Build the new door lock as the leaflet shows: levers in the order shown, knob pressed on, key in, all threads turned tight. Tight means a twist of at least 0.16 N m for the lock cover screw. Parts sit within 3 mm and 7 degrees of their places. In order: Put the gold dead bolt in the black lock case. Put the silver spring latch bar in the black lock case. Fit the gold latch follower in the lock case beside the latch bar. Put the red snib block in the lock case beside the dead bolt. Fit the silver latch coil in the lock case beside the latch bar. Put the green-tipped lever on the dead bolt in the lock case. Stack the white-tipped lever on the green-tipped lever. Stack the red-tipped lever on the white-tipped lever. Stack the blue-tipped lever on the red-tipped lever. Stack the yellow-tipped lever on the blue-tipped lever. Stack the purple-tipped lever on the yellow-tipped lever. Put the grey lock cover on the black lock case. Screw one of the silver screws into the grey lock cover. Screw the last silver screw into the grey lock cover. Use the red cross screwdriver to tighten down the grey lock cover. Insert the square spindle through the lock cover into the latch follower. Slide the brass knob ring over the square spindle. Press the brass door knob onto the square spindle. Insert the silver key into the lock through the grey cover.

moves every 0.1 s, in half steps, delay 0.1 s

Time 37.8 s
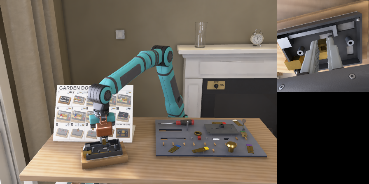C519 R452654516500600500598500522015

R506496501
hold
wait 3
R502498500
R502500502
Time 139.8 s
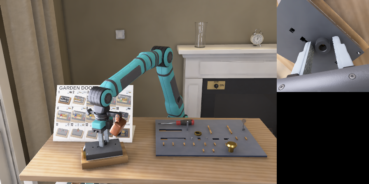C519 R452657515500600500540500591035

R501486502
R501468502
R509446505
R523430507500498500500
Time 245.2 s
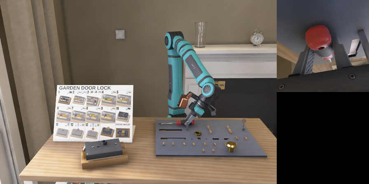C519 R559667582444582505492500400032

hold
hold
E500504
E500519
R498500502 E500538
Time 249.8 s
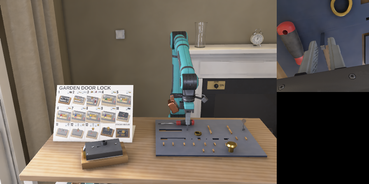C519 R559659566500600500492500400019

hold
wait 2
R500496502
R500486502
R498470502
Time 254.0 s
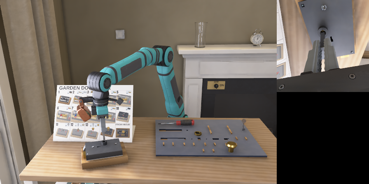C519 R452640515500600500521500402007

R502508502
R502508502
R502510500
R502510500
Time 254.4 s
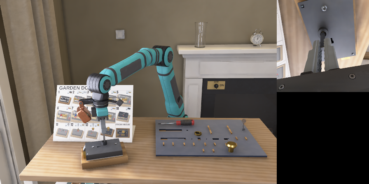C519 R452642515501600501521500402007

R502510500
R502510502
R502510502
R503510503
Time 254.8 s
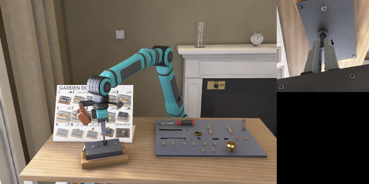C519 R452644515501600500521500402007

R503510503
R502510502
R502508500
R502508500
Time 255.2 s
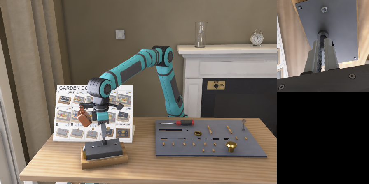C519 R452647515501600500521500402007

R502510500
R502510502
R502510502
R502510502
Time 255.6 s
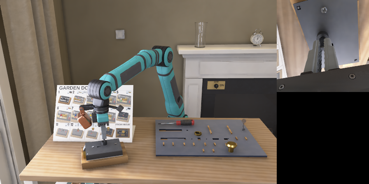C519 R452649515501600500521500402007

R502510502
R502510502
R502506502
R504502501
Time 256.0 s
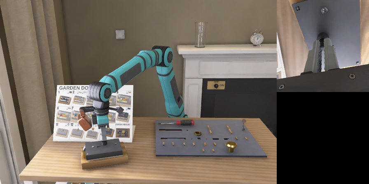C519 R452651515501600501521500402007

hold
hold
R502500500500500500510
R502498502500500500509
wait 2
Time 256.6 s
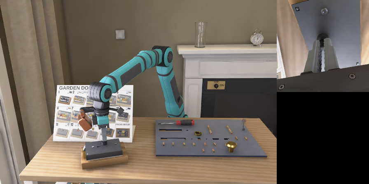C519 R452651515500600501521501402007

hold
R502498500
R502486500
R502464500
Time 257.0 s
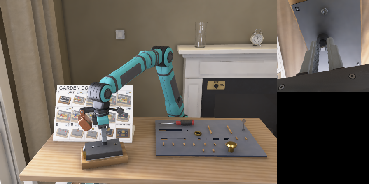C519 R452652515501600501521500402016

R511442504
R530428513500498500500
R563440522500494500508
R601468534500488500500
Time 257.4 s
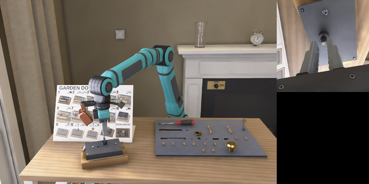C519 R455643516501600501522500402016

R630496544500484500516
R647512548500482500500
R650514552498480499507
R652516550498480499500
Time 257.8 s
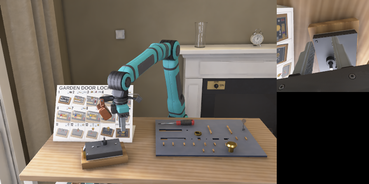C519 R476642523500600501530501405039

R652516551500480500507
R652516550500480500500
R650516550500478500500
R651516549501478498500
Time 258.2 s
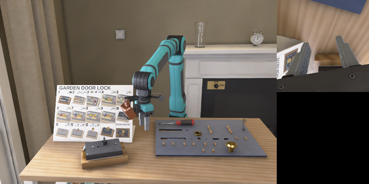C519 R502645531499600500542500409046

R652514549501478498500
R651516548499480497500
R650516551498480499500
R651516552498478499500
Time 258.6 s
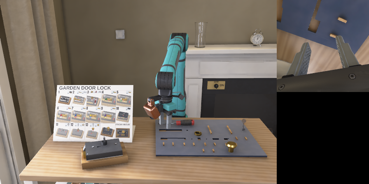C519 R528648539500600500553500415046

R651518551500478500500
R651522550501480498500
R642528547501484498500
R628536541500488497500
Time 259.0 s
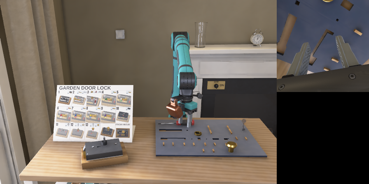C519 R551652547499600500563501422046

R599540531
R562542520500496497500
R529534510
hold
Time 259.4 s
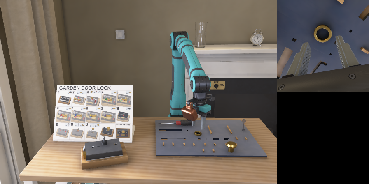C519 R570659553499600500567500426046

hold
hold
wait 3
R499500501
hold
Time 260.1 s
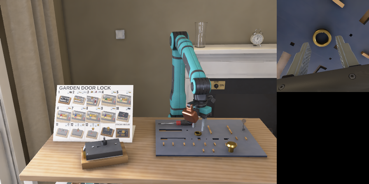C519 R571661553500600500567500426046

hold
R499498501
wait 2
R499516501
R499534504
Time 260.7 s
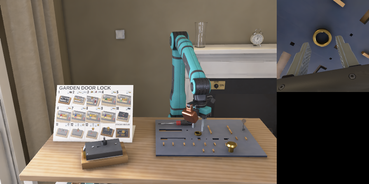C519 R570661553500600500567500426046

R499544504
R500536503
R500522503
R500508503500500500460
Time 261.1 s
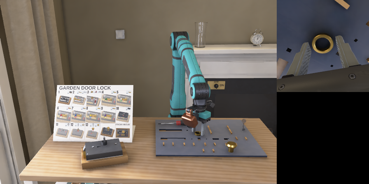C519 R570668553500600500567500426046

R499500501500500500460
R499496501500500500463
hold
hold
R501486501
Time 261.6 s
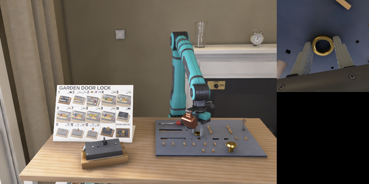C519 R570669554500600500567500426037

R500472500
R497440500500504500500
R492412500500506500500
R474386493500512500500
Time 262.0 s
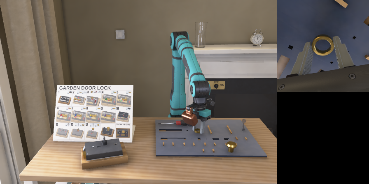C519 R570663553500600500566500425037

R449376485500518500500
R415388473500522500500
R389410465500524500500
R368442460500526500500
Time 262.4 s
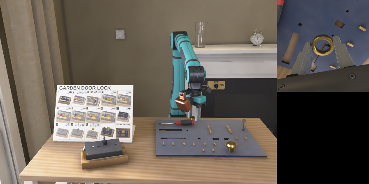C519 R561643550501600500558500419037

R356468455501526503500
R352486454501526503500
R350496453501526503500
R348500454499528502500
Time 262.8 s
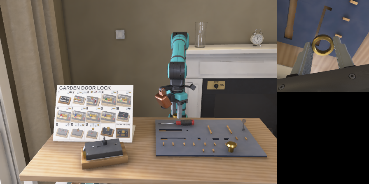C519 R537638542501600500545500411037

R347500453499528502500
R350500453499528502500
R351500452501528503500
R349500452501526503500
